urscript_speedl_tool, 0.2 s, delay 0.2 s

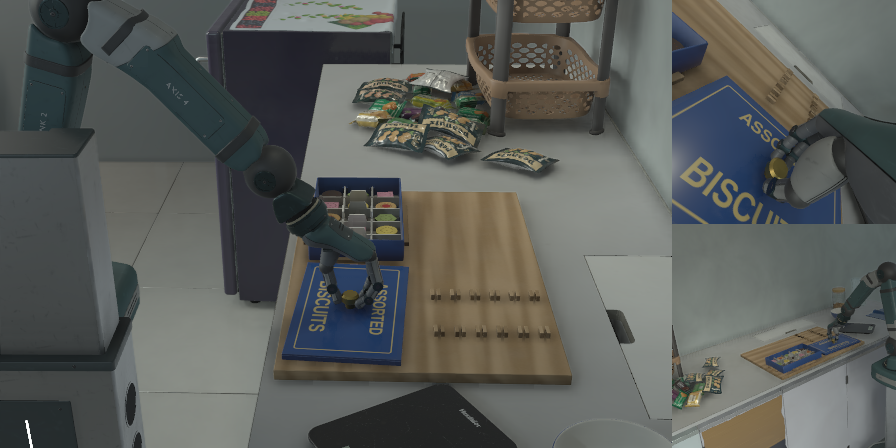R 14 736 1250, 0 100 -1, 99 0 -13, 20, tips 15 29 124, 24 64 125, 6 62 125. Base. Camera 783, 0 44 90, 100 1 0

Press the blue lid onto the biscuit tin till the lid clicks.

speedl(in_tool([0.010, 0.039, -0.137, -0.03, -0.05, -0.12]), a=5)
rq_move(243)
set_thumb([0.005, 0.005, -0.001])
set_index([0.000, 0.000, 0.000])
set_middle([0.000, 0.000, 0.000])
set_base([0.000, 0.000, 0.00])
